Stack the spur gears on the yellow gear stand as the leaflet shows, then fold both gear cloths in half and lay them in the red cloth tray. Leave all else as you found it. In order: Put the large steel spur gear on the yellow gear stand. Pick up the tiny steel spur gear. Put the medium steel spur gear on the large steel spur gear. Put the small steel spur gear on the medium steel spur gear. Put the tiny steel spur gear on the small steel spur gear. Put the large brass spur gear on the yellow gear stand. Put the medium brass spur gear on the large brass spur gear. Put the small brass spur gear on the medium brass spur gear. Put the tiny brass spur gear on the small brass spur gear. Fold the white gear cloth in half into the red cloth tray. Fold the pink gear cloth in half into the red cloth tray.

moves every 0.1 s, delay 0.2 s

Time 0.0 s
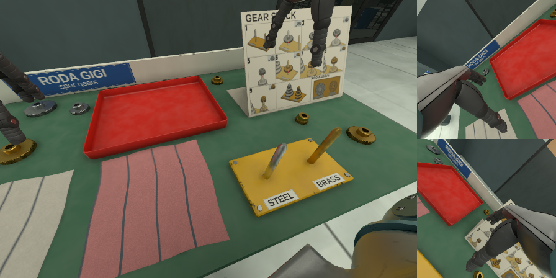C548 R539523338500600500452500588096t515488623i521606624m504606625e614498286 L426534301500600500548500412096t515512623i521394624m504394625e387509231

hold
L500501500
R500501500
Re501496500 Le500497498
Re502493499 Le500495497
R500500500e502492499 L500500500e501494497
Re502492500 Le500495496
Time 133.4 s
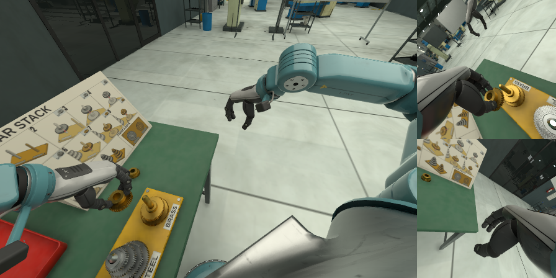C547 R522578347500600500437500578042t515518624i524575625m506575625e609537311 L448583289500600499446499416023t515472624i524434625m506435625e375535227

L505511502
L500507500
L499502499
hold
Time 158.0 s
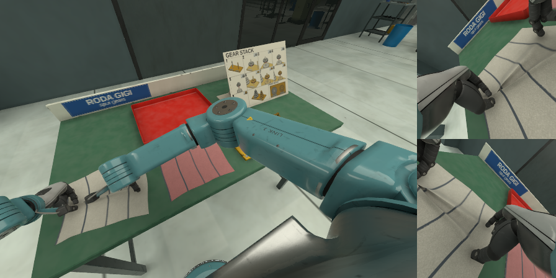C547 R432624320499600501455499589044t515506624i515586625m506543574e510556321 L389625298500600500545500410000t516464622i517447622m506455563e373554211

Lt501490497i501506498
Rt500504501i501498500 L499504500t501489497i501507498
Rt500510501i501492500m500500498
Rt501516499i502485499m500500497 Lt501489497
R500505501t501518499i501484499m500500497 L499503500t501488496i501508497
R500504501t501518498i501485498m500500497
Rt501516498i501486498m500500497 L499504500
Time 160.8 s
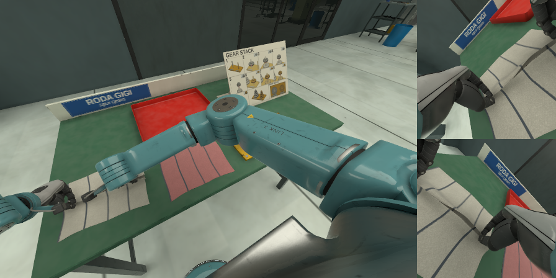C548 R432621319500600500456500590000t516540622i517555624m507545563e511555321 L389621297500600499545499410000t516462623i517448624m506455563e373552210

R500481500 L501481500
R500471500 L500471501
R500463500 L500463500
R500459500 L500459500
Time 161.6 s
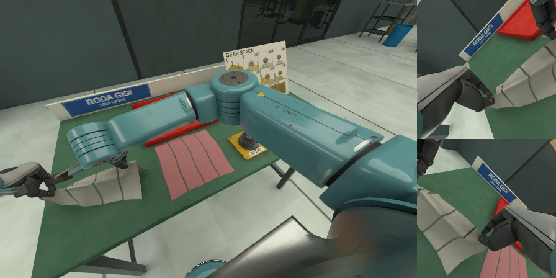C548 R433596319500600501456499590000t516540622i517555624m507545563e512542324 L390596297500600500544500410000t515462623i517448624m506455563e372543208

R539477497503498501500 L540477495503498502500
R542481497503498501500e534491515 L543482495504498502500
R538485497503498501500e530494511 L539485495504498502500
R532488497503499501500 L532488496
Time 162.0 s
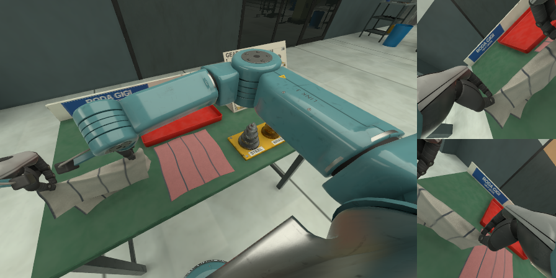C548 R446584319498600504453495588000t516540622i517555624m507545563e521534329 L403584296498600504547504412000t515462623i517448624m506455563e372539211

R520493498 L520493498501499501500
R507498499
hold
hold
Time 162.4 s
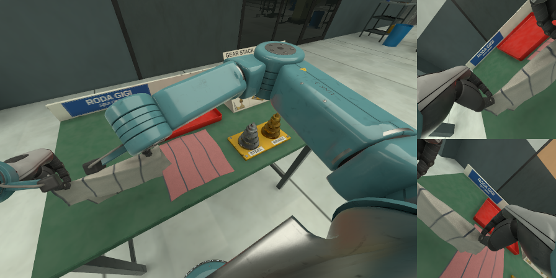C548 R457580318496600508452491587000t516540622i517555624m507545563e532532333 L415580295495600507548509413000t515462623i517448624m506455563e373538220

hold
hold
R500500500 L500500500
hold
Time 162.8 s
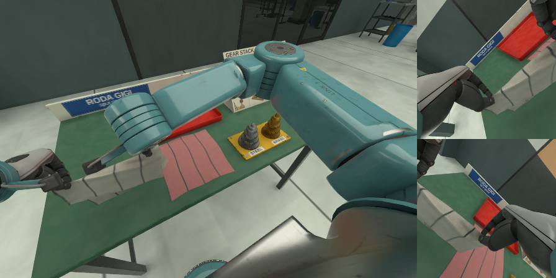C548 R457580318496600507452492588000t516540622i517554623m507545563e532532333 L415580295495600507548509413000t515462623i517448624m506455563e373538221

hold
hold
hold
hold
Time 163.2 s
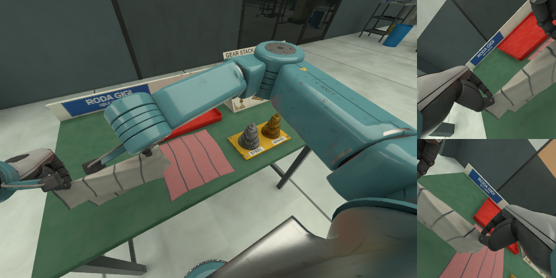C548 R457580318496600507452492588000t516540622i517554623m507545563e532532333 L415580295495600507548509413000t515462623i517448624m506455563e373538221

B501499500
B506494500
B514485500
B522476500
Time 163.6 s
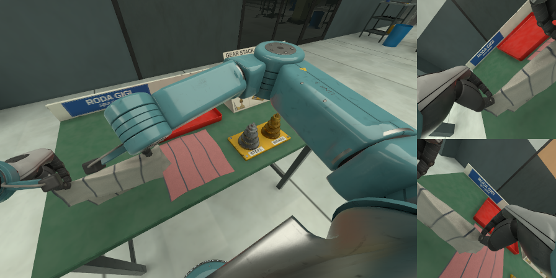C547 R457580318496600508452492588000t516540622i517554623m507545563e532532333 L415580295495600507548509413000t515462623i517448624m506455563e373538221

B529468501
B535461501
B539457501
B541455501
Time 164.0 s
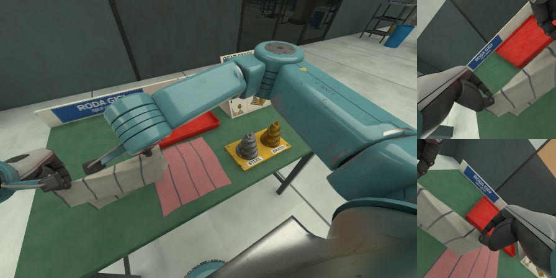C547 R457580318496600508452492588000t516540622i517554623m507545563e531532331 L415580295495600507548509413000t515462623i517448624m506455563e373538218

B542455501
B541456501
B538459501
B533464501
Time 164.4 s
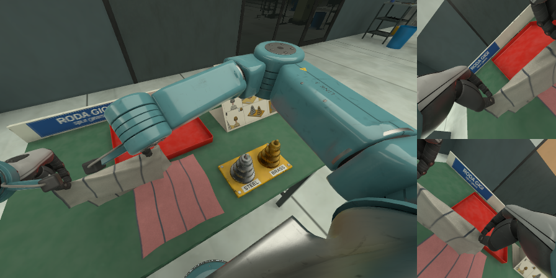C548 R457580318496600507452492588000t516540622i517554623m507545563e531532330 L415580295495600507548509413000t515462623i517448624m506455563e372538217

B526471501
B519479500
B511487500
hold
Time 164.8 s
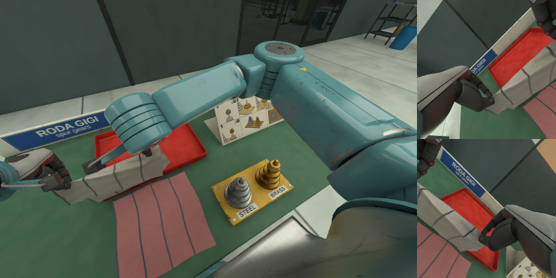C548 R457580318496600507452492588000t516540622i517554623m507545563e531532331 L415580294495600507548508413000t515462623i517448624m506455563e373538219

hold
hold
hold
hold
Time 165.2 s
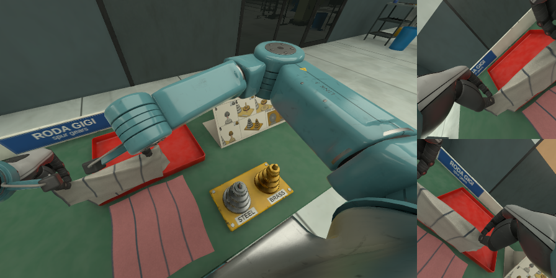C547 R457580318496600507452492588000t516540622i517554623m507545563e532532334 L415580295495600507548509413000t515462623i517448624m506455563e374538221

hold
hold
hold
hold
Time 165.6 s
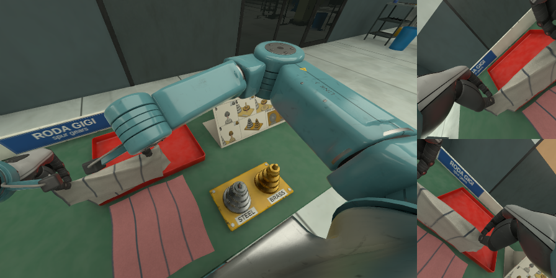C547 R457580318496600507452492588000t516540622i517554623m507545563e532532333 L415580295495600507548509413000t515462623i517448624m506455563e373538221

hold
hold
hold
hold
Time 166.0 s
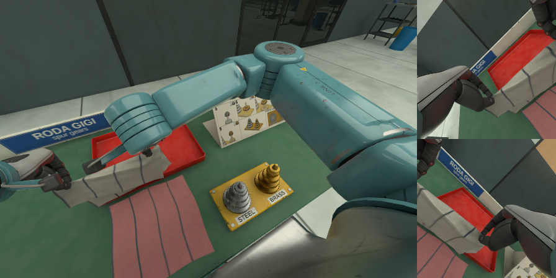C548 R457580318496600507452492588000t516540622i517554623m507545563e532532333 L415580295495600507548509413000t515462623i517448624m506455563e373538221

hold
hold
hold
hold
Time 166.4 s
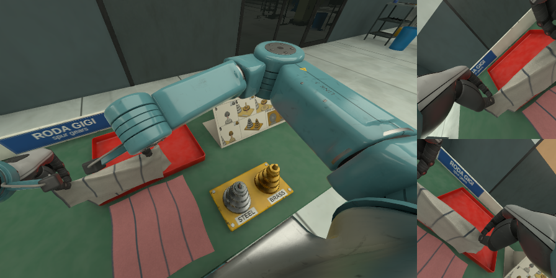C548 R457580318496600507452492588000t516540622i517554623m507545563e532532333 L415580295495600507548509413000t515462623i517448624m506455563e373538221

hold
hold
hold
hold
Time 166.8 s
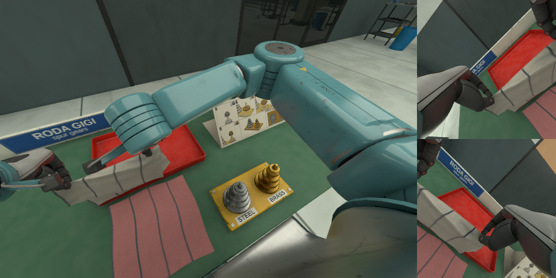C548 R457580318496600507452492588000t516540622i517554623m507545563e532532333 L415580295495600507548509413000t515462623i517448624m506455563e373538221

hold
R516503501495500498500 L516503501495500497500
R534505501490500495500 L533505502490501494500
R544507503488501493500 L544506503488501493500
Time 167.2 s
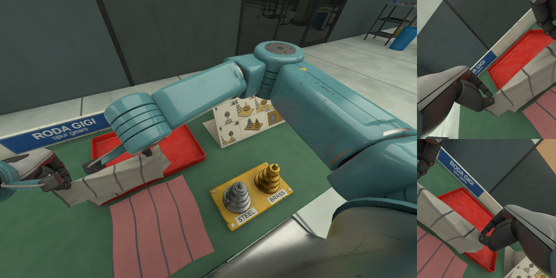C547 R458580318497600507452493588000t516540622i517554623m507545563e532532333 L415580295496600506548508413000t515462623i517448624m506455563e374538221

R543508503487501493500 L543507503487501493500
R532509503490500495500 L531510503490501495500
R519512505493500496500 L518513505494500497500
R506520508497500498500 L505520509e505507508
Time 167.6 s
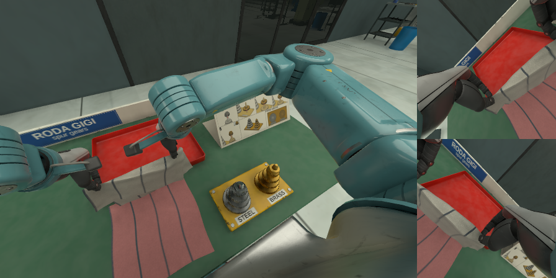C548 R475583318505599489453512588000t516540622i517554623m507545563e547534336 L433583295506599489547487413000t515462623i517448624m506455563e379539237

R498526513 L496526514
R492526519502500501500 L491526519503501501500
R488522523504500502500 L488522523505501502500
R486516527506500503500 L486515527506500502500
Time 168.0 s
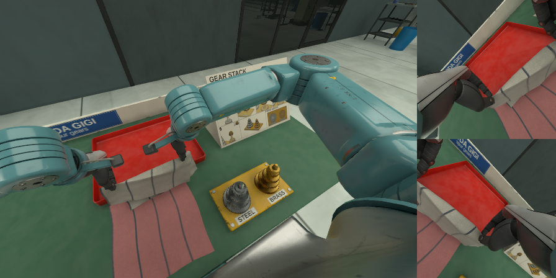C547 R478592323508599485453516587000t516540622i517554623m507545563e554538336 L434593300507599485547484413000t515462623i517448624m506455563e383542242

R485510529507500503500 L484510529506500503500
R484507530507500504500 L484507530506500503500
R484506531506500504500 L484506530507500503500e503502505
R484506531506500504500 L484505531507500503500e504501506
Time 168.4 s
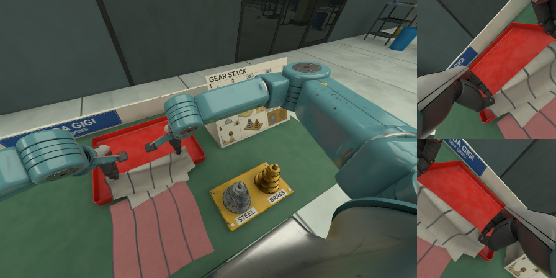C548 R472598333505600493453509588000t516540622i517554623m507545563e552542336 L429598310504600492547491412000t515462623i517448624m506455563e384547243

R484506530507500504500 L484505531507500503500e505503506
R484505530507500504500 L484506530507500503500e506504507
R484505531506500503500 L484506530507500504500
R484506531506500503500 L484505531507500504500
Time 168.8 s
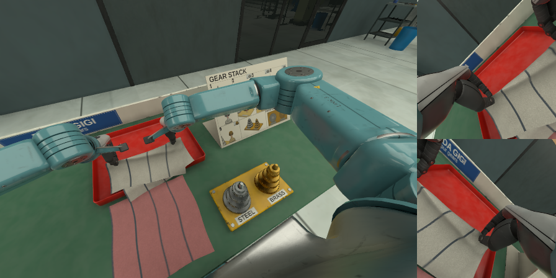C548 R464601348499600503453497588000t516540622i517554623m507545563e549544336 L421601326499600502547503412000t515462623i517448624m506455563e386548246

R484506531507500504500 L484505531507500503500
R484506530507500504500 L484506530507500503500
R484507530507500504500 L484507530507500503500
R484510529506500504500 L485510530507500503500e511506511
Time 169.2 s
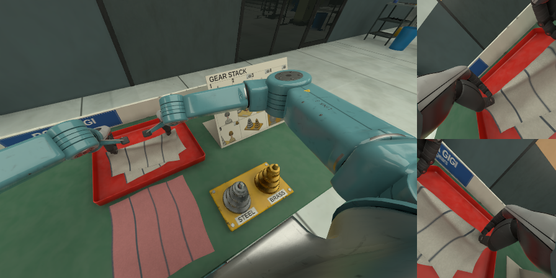C548 R457604362494599512453487587000t516540622i517554623m507545563e545546335 L414604339494599512547513412000t515462623i517448624m506455563e389550249

R485514528506500504500 L485514528506500503500
R486518527506500503500 L486518526506500503500
R486520525506500503500 L487521525506500503500
R487523524506500503500 L487522525506500503500
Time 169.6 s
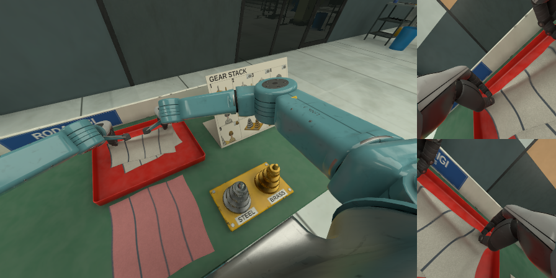C548 R450608375490597520454477586000t516540622i517554623m507545563e538550334 L407609352489597520546523414000t515462623i517448624m506455563e394553254

R488524523505500503500 L488523524506500503500
R489523521504500503500 L490523521505500502500
R490520517504500503500i501491497 L491519517504500502500
R494512510503500502500t500503499i500496498m500500502 L495511510t501493498i501504498m500500502
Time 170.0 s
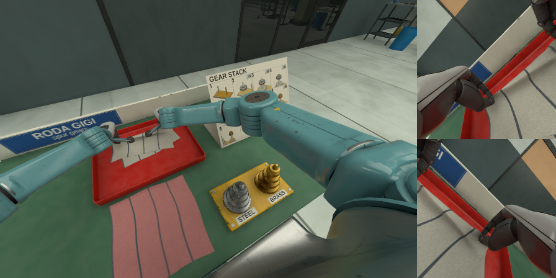C548 R444618385486595527455470584000t516540622i517554623m507545563e530557330 L401618363485595527544531416000t515462623i517448624m506455563e402560259

Rt499494502i499505501m500499504 Lt500503500i499493501m500501507
Rt499487502i499512502m500499509 L500500501t500511501i498486501m500500507
Rt499486502i499513502m500499506 Lt500513501i498485501m500501508
Rt499488502i499508501 Li499491501
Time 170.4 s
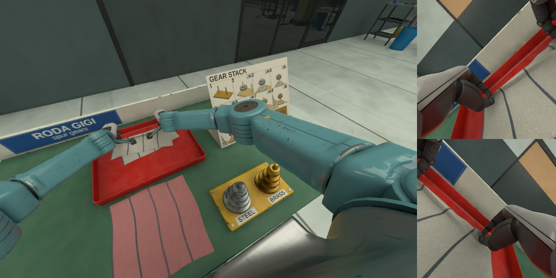C547 R442622389484594530455466583000t516538623i516557624m507544566e524561326 L399622366484594530544534417000t515463623i516444624m506456567e409563262

Rt499490501m500500502 Lt501508501m500501503
Rt500490502 Lm500500502
Rt500490502m500500502 Lt501507501
Rt500490502m499500502 Lt500507501
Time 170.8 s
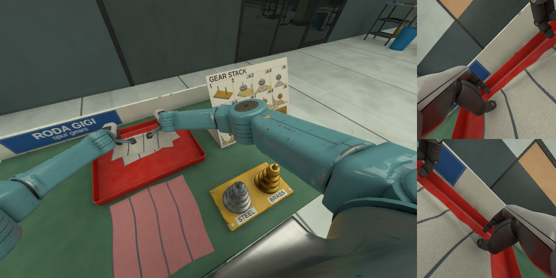C547 R442621390484594530456466583010t515530623i515567625m507543572e524561326 L399622367484594530544534417011t515471624i515432625m506457573e409563263

Rt500490501
hold
Rt500490501 Lt500506502
R501503499t500496501i500497500 L500501499t500502501i500503500
R502492496499500499500t500501501i500495500 L501491496t500498501i500505500
R504481493498499499500t500502501i500494500 L503480493498501499500t500496500i500506500e483485494
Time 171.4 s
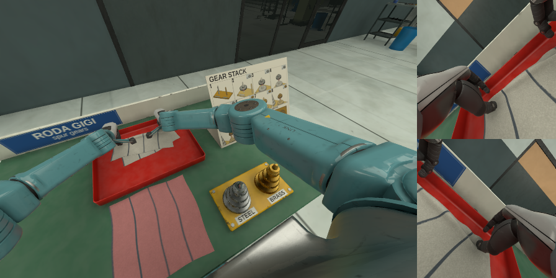C547 R442621390484594530456466583013t515527624i515568625m506543574e524561327 L399622367484594530544534417013t515473624i515432626m506457574e409563263

R506481489495497497500t500505500i500494500 L506481489494503498500t500494500i500506500
R509491485491494494500t500506500i501494500 L510491484490506496500t500495500i501506500
R510499482489493492500t500505500i501495500 L512499481488507495500t500495500i501505500
R511501480489493492500t500505500 L512501479487507496500t500495500
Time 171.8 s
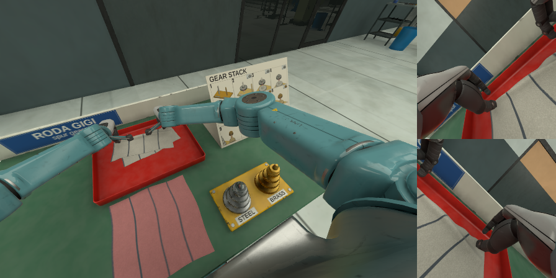C547 R444616387486595527453470583009t515529625i515562626m506543574e528556330 L401616364486595527543530415007t515470625i515438626m506457574e403558261

R511501478489493492500t500505500 L513500478487507496500t500496499i500505499
R511500479490493492500t500506498i501493498 L514501478488507495500t501490496i502511496m500500497
R511501479489493492500t500502500i500499500 L513501478488507495500t500499500i500499500m500499500e492491496
R511502479489493492500 L513501478487507496500i499496501m500500501e495491498
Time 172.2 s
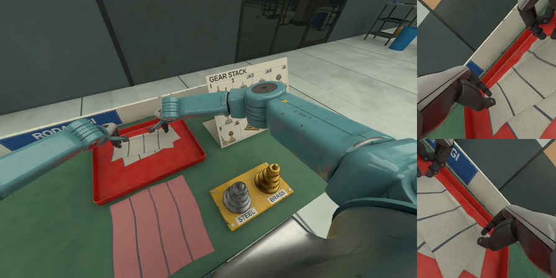C548 R449616377495599510442489581000t515535625i516557626m506543574e533551332 L406616354494599510534512407000t515464624i516444626m506457574e398554258

R511502480489493493500 L513501479487507496500e497493499
R511502480490493493500 L513502480488507495500e498495499
R510502482491494493500 L512502482489506496500
R507501486492495494500 L509501485491504497500
